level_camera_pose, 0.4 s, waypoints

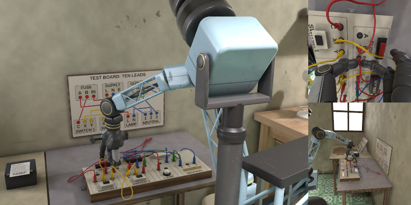R -182 630 1203, -5 100 2, -35 -4 94, 4, tips 0 -16 158, 30 95 176, 0 12 161, -30 95 176. Camera 1519, 0 27 96, 100 0 0
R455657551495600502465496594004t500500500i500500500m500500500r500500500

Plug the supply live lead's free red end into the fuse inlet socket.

R455658551495600502465496594000t500507496i500499500m500487492
